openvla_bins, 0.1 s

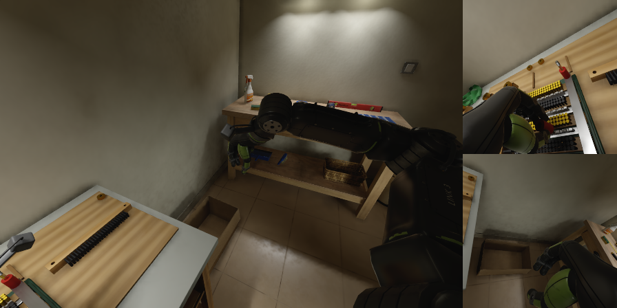R 25 37 544, 0 84 54, -50 -46 73, 30, tips 15 24 124, 24 69 125, 6 69 125, -10 40 66, -21 39 59. L -459 338 337, 1 84 53, 99 5 -10, 11, tips 15 -33 124, 23 -58 125, 6 -59 125, -10 -43 56, -22 -42 51. Base. Camera 586, 0 -84 -54

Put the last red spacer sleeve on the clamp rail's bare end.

128 128 128 128 128 128 80 128 128 128 128 128 128 128 128 128 128 128 128 128 128 128 136 125 126 128 128 128 0 128 128 128 128 128 128 128 128 128 128 128 128 128 128 128 128 128 128
